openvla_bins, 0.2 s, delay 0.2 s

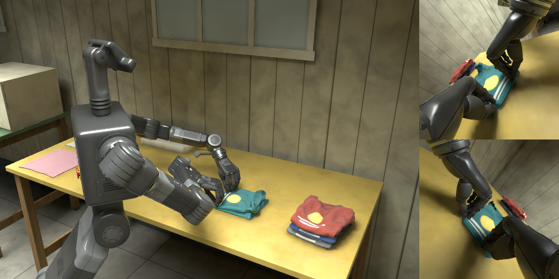R 30 254 1651, 26 89 37, 97 -23 -12, 0, tips 14 41 124, 21 48 125, 4 50 126, -13 47 121, -27 49 109. L 81 220 1728, 13 97 18, -46 -10 88, 0, tips 16 -38 125, 22 -51 126, 4 -48 124, -13 -47 122, -28 -49 109. Base. Camera 905, -2 -92 -39

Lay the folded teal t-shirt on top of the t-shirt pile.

128 120 124 128 128 128 0 128 128 128 128 128 128 128 128 128 128 128 128 128 128 128 129 120 124 128 128 128 0 128 128 128 128 128 128 128 128 128 128 128 128 128 128 128 128 128 128
